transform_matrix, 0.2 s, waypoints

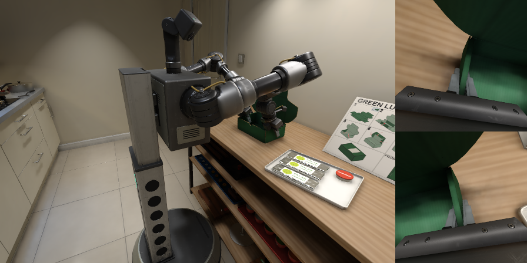R 593 -110 40, 53 1 -85, 1 -100 0, 10. L 586 120 42, 53 1 -85, 3 -100 0, 9. Base. Camera -210 -781 499, 39 82 -42, 90 -43 -1
right matrix: 0.849 0.007 0.528 0.593 0.004 -1.000 0.006 -0.110 0.528 -0.002 -0.849 0.040; gripper: 0.010
left matrix: 0.847 0.032 0.531 0.586 0.029 -0.999 0.015 0.120 0.531 0.003 -0.847 0.042; gripper: 0.009
base: 0.000 0.000 0.000

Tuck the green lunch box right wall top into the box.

right matrix: 0.847 -0.006 0.531 0.594 -0.003 -1.000 -0.006 -0.111 0.532 0.003 -0.847 0.039; gripper: 0.040
left matrix: 0.848 0.030 0.529 0.585 0.027 -1.000 0.013 0.120 0.529 0.003 -0.849 0.043; gripper: 0.040
base: 0.000 0.000 -0.001
